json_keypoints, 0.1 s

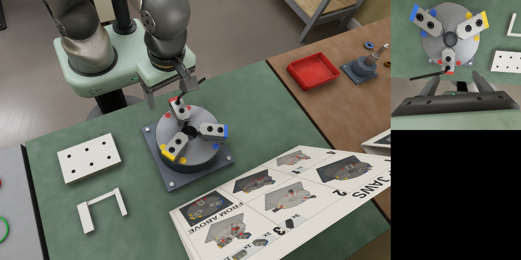R 396 124 151, 0 -1 -100, 15 -99 1, 80. Base. Camera 692 3 618, -36 27 -89, 45 89 9
{"arm": {"points": [395.8, 125.2, 270.5, 388.3, 173.9, 150.2, 403.4, 74.9, 150.9]}, "base": [0.0, 0.0, 0.000]}

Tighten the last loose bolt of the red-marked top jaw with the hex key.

{"arm": {"points": [428.9, 128.5, 270.5, 419.7, 177.9, 150.6, 437.4, 79.3, 150.4]}, "base": [-0.1, 0.1, 0.000]}
